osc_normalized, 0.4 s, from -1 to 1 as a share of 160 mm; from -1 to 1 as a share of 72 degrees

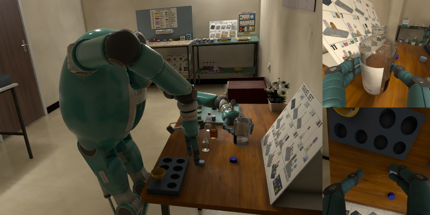R 423 -224 73, 8 -2 -100, -37 93 -5, 58, tips 0 -38 145, 12 37 146, -12 37 147. L 570 41 60, 45 -86 -23, -89 -47 0, 58, tips 0 39 145, 12 -37 147, -12 -37 147. Base. Camera 627 -1092 587, -32 88 -34, 95 31 -8

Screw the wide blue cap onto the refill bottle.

[0.437, 0.368, -0.103, -0.010, 0.041, 0.215, 0.08, 0.000, 0.000, 0.000, 0.000, 0.000, 0.000, 0.000, 0.000, 0.000, 0.000, 0.000, 0.000, 0.000, 0.000, 0.000, 0.30, 0.000, 0.000, 0.000, 0.000, 0.000, 0.000, 0.000, 0.000, 0.000, 0.000, 0.000, 0.000]
